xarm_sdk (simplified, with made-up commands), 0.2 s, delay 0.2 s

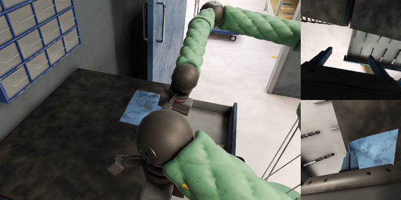R 688 228 131, 21 -1 -98, 98 0 21, 2. L 616 627 273, 0 0 -100, 0 -100 0, 110. Camera 565 870 755, 23 -74 -63, -96 -29 1
right.set_servo_cartesian([688.0, 228.4, 131.5, 167.9, 0.4, 90.1])
right.set_gripper_position(15)
left.set_servo_cartesian([615.5, 627.4, 272.9, 180.0, 0.1, 0.0])
left.set_gripper_position(850)

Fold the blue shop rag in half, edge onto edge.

right.set_servo_cartesian([728.5, 222.0, 166.1, 193.7, -0.1, 90.1])
right.set_gripper_position(9)
left.set_servo_cartesian([615.0, 626.8, 273.3, 180.0, 0.0, 0.0])
